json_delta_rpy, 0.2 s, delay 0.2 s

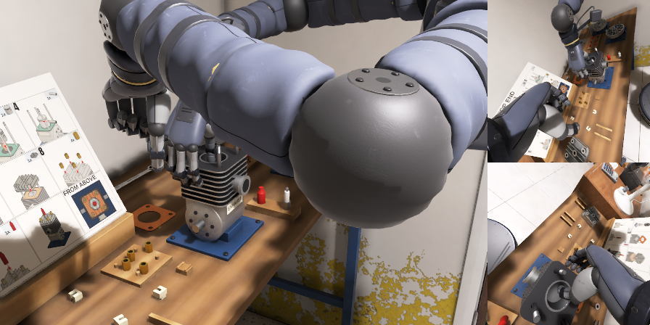R 475 12 961, -4 -32 -95, 18 93 -32, 43, tips 15 17 124, 21 76 126, 4 76 125, -13 76 122, -27 78 109. L 459 243 1095, 0 0 -100, -52 86 0, 25, tips 15 -19 125, 15 -74 126, 6 -43 74, -10 -40 66, -22 -39 60. Base. Camera 176 841 1380, 24 -88 -42, -97 -25 -1

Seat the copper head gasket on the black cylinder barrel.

{"right": {"position": {"x": 0.6, "y": 0.4, "z": 26.1}, "grip": 0.46}}
